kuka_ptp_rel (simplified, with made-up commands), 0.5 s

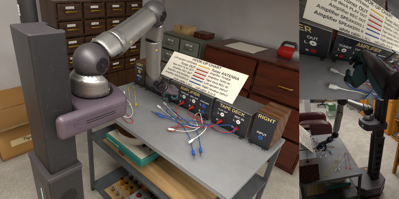R joints -9 69 9 93 31 -36 -2, 642 135 57, 26 18 -95, 92 -34 18, 8, tips 18 31 107, 18 64 108, 6 44 74, -10 40 66, -22 39 60. Torso joints 820. Base. Camera -328 -666 697, 63 63 -46, 73 -68 6

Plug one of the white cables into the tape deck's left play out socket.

PTP_REL {A1 0.07, A2 0.39, A3 0.01, A4 -0.24, A5 -0.53, A6 -0.05, A7 0.06}
